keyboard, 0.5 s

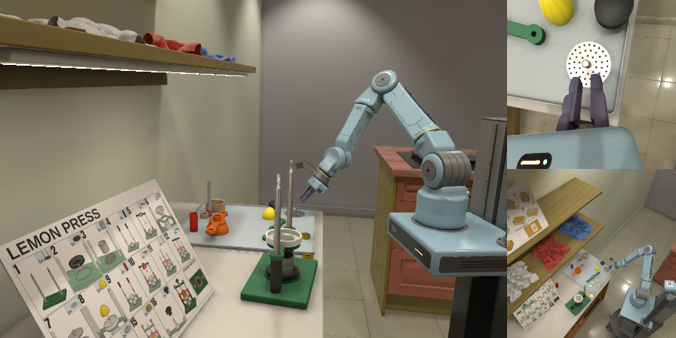R 192 430 1442, -64 76 -9, -13 0 99, 12. Base. Camera 495, 0 22 98, 100 -1 0

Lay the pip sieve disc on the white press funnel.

> a26 f28 s4 z13
